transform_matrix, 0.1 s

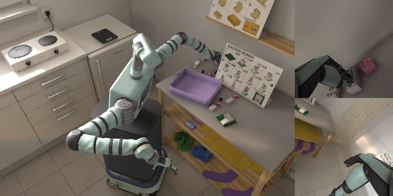R 379 -419 213, 0 0 -100, 99 17 0, 81, tips 13 -10 103, 18 89 104, 3 90 105. L 446 782 34, 11 29 -95, -33 -89 -31, 0, tips 12 -34 104, 18 -42 105, 3 -41 104. Base. Camera 572 -1013 1298, -29 66 -70, 93 35 -5
right matrix: -0.172 0.985 -0.001 0.379 0.985 0.172 -0.001 -0.419 -0.001 -0.002 -1.000 0.213; gripper: 0.081; thumb: 0.013 -0.010 0.103; index: 0.018 0.089 0.104; middle: 0.003 0.090 0.105
left matrix: 0.938 -0.330 0.108 0.446 -0.347 -0.892 0.291 0.782 0.001 -0.310 -0.951 0.034; gripper: 0.000; thumb: 0.012 -0.034 0.104; index: 0.018 -0.042 0.105; middle: 0.003 -0.041 0.104
base: 0.000 0.000 0.000

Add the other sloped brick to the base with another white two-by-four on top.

right matrix: -0.172 0.985 -0.001 0.378 0.985 0.172 -0.001 -0.419 0.000 -0.001 -1.000 0.212
left matrix: 0.938 -0.330 0.107 0.446 -0.347 -0.892 0.289 0.782 0.000 -0.309 -0.951 0.032; thumb: 0.013 -0.038 0.103; index: 0.017 -0.039 0.104; middle: 0.003 -0.040 0.104
